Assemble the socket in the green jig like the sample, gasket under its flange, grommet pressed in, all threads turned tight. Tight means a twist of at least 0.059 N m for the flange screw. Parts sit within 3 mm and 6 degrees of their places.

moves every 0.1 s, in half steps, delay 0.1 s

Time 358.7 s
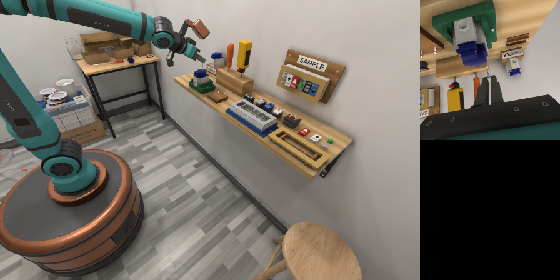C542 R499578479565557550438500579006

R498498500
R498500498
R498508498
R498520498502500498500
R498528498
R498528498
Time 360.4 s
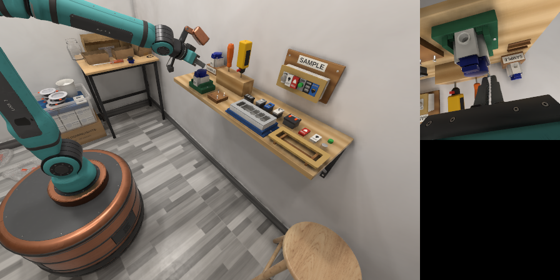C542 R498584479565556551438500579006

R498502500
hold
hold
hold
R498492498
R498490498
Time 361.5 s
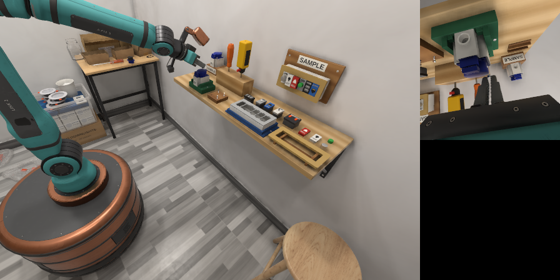C542 R499584479565556551438500579006

hold
hold
hold
R498498498502500500509
hold
hold
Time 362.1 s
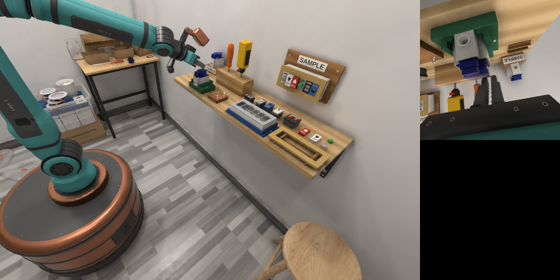C542 R499584479565556552438499579015

hold
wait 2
R498484500
R500474496
R509474474
R523488447
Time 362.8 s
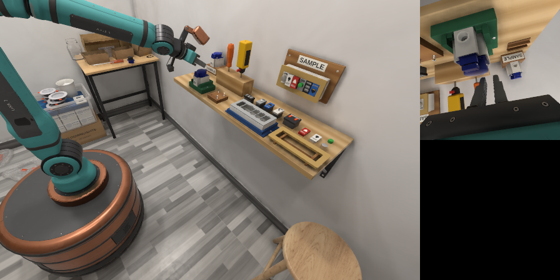C542 R499582478565556552438499579015

R538500416
R549508396498502500500
R551520386
R551534386498502500504
R545552392
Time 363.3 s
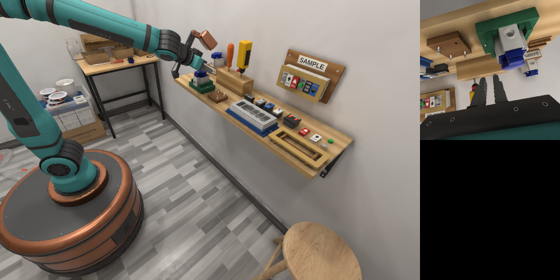C542 R508585458565556551439500579015

R539562400498500500505
R530562417
R521552437
R512530463
R505512482
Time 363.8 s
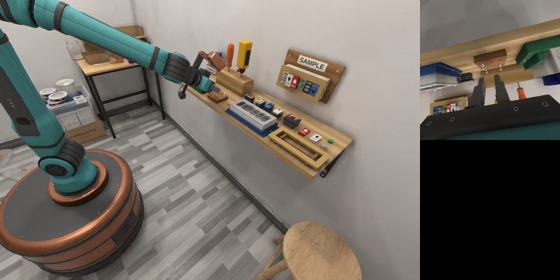C542 R515596441565557551438500579020

hold
hold
hold
R502504504
R506512506
R506516506
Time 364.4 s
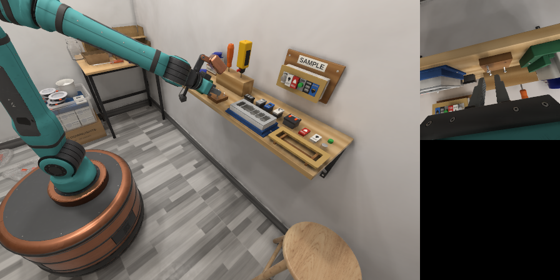C542 R516598440565557550439500579020

R504514504
R500508502
hold
hold
hold
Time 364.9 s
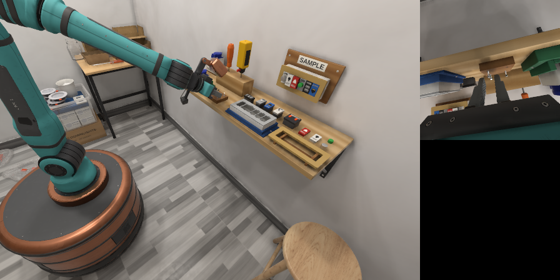C542 R516600441565557550439500579020

R498496500500500500496
hold
R498496500500500500496
hold
R498498500500500500497
hold
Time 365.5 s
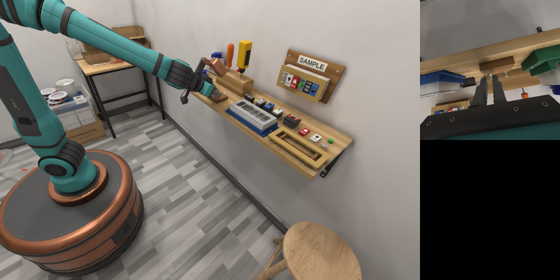C542 R516600441565557550439500579009

R498498500500500500497
hold
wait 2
R498492500
R498486500
R498480500
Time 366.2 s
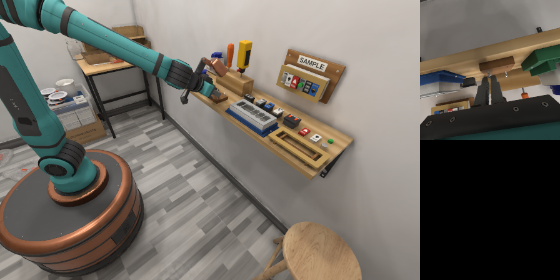C542 R516600441565557550439500579007

R496474502
R494454510
R489432525
R477414557
R466412590
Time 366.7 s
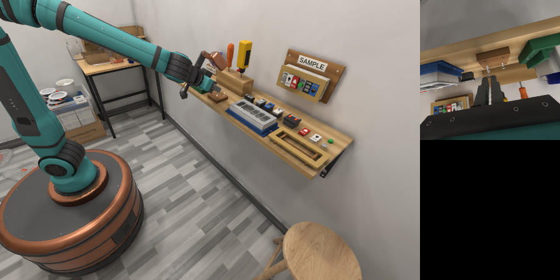C542 R516591443565557550439500579007

R456418616
R450432624
R453460612
R458486590
R471500555
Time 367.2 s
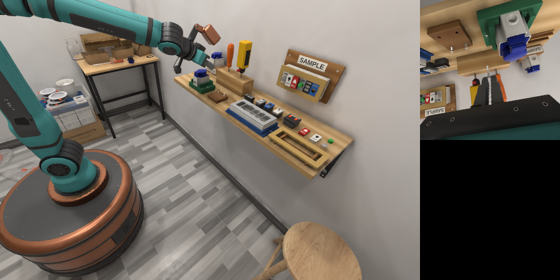C542 R507577467565557550439500579007

R485502525
hold
R498498500
hold
hold
R498508500
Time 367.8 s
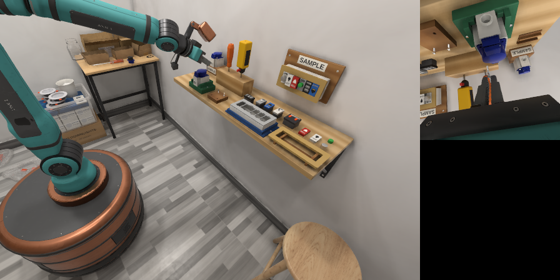C542 R505578472565557550439500579007

R498520500498500498500
R498528500498500496500
R498526498
R498520498
R498514498
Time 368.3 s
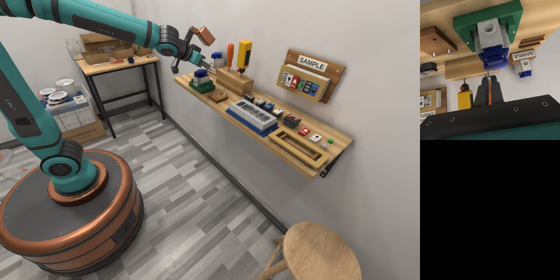C542 R505583472566556550439502579007

R498508500
hold
R498498500
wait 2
R498492500
R498490500
hold
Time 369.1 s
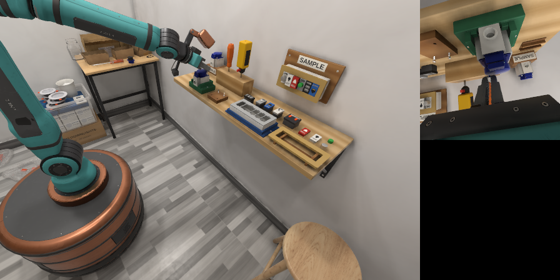C542 R505584472566556550439502579007

R498496500
R500502500
R500504500
hold
hold
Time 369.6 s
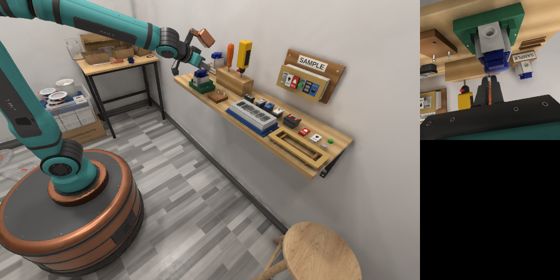C542 R505584472566556550439502579007

hold
R498494498
R498490498
hold
R498496500
R498502500
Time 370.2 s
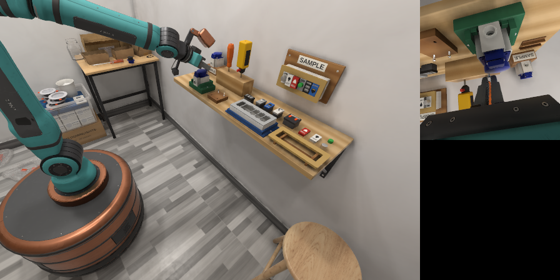C542 R505583472566556550439502579007

R498504500
hold
hold
hold
R498498500500498498509
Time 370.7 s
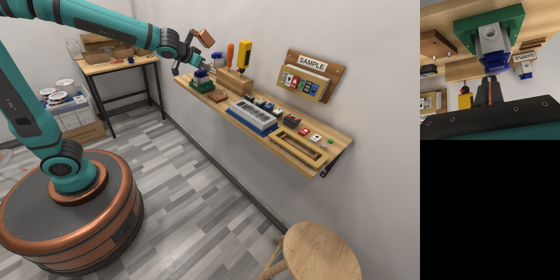C542 R505584472566556550439502579007

hold
hold
R498498498500500500500
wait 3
R498484500
R500474496
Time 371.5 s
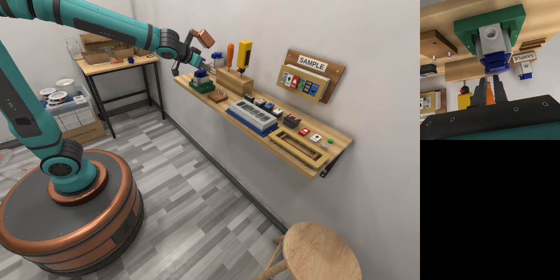C542 R505584472566556550438502578016

R517482477
R536506452500500502500
R553544428
R558568419502502504505
R548576426
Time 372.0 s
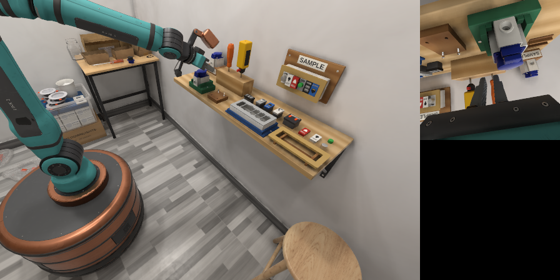C542 R511586464565557550438502578016

R535566442
R518542467
R507518484
hold
hold
